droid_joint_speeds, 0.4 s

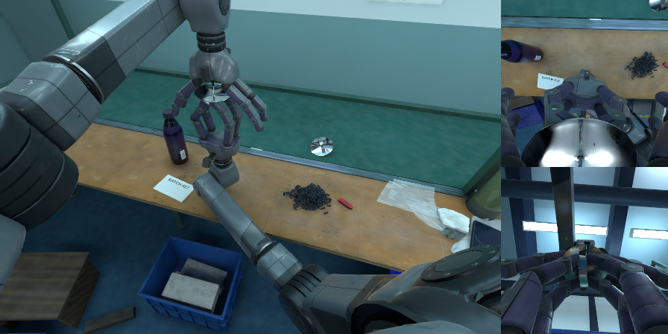R joints 19 0 -11 72 3 89 29, 646 -216 344, 0 2 100, -77 -64 1, 4, tips 22 -13 175, 22 10 173, -22 11 172, -22 -11 173. L joints 97 -16 -76 31 -97 102 -88, 651 -224 284, 0 1 -100, -71 -71 -1, 151, tips 22 115 156, 22 -116 159, -22 -114 159, -22 116 159. Torso joints 567. Camera 123 -39 640, 64 -34 -69, -47 -88 0

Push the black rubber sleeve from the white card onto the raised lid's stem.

[0.00, 0.00, 0.00, 0.00, 0.00, 0.00, 0.00, 1.00, 0.000, 0.000, 0.000, 0.000, 0.000, 0.000, 0.000, 0.000, 0.000, 0.000, 0.000, 0.000, 0.00, 0.00, 0.00, -0.01, 0.00, 0.00, -0.01, 0.00, 0.000, 0.000, 0.000, 0.000, 0.000, 0.000, 0.000, 0.000, 0.000, 0.000, 0.000, 0.000, 0.000]
